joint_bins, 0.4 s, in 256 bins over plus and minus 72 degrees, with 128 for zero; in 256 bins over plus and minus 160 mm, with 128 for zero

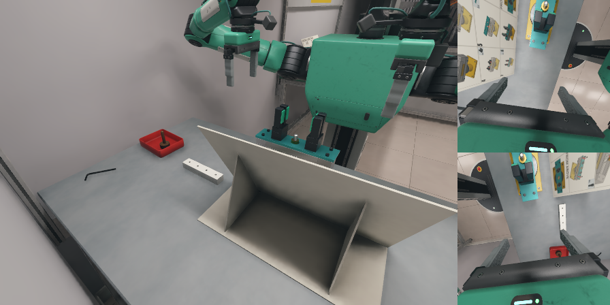R joints 122 57 -89 119 119 -106 -23, 433 -257 301, -1 0 -100, 100 -1 -1, 110. L joints 115 38 -81 116 119 -102 -7, 434 124 301, 0 0 -100, -100 0 0, 110. Torso joints 570. Base. Camera 992 120 474, -66 -51 -55, -60 80 -2

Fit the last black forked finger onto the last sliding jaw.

done
